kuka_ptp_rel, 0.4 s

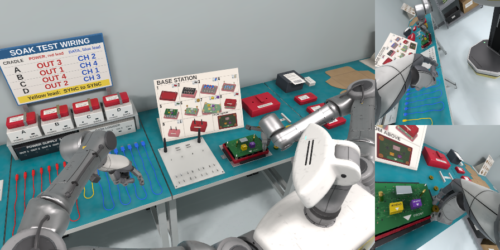R joints 75 79 -95 139 50 -94 138, 525 -357 54, -1 -1 -100, 55 -83 0, 18, tips 15 31 134, 26 66 135, 6 65 136, -11 47 60. L joints 114 91 -104 117 134 -63 -49, 513 322 230, 0 14 -99, -6 99 14, 0, tips 27 -85 102, 31 -119 131, 6 -44 70, -11 -41 63. Torso joints 626. Base. Camera -113 455 998, 65 -40 -65, -54 -84 -1

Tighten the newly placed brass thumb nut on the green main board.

R: PTP_REL {A1 -4.57, A2 12.93, A3 -2.79, A4 -0.93, A5 -16.77, A6 37.07, A7 -40.79}
R: GRIP(27.9)
R: SET_thumb({thumb_x -0.4, thumb_y -2.3, thumb_z -0.4})
R: SET_index({index_x 0.0, index_y 4.0, index_z 0.0})
R: SET_middle({middle_x 0.1, middle_y 7.2, middle_z -1.0})
R: SET_ring({ring_x 0.0, ring_y -1.1, ring_z 7.3})
L: PTP_REL {A1 -0.11, A2 -0.12, A3 -0.02, A4 -0.20, A5 0.06, A6 0.00, A7 -0.15}
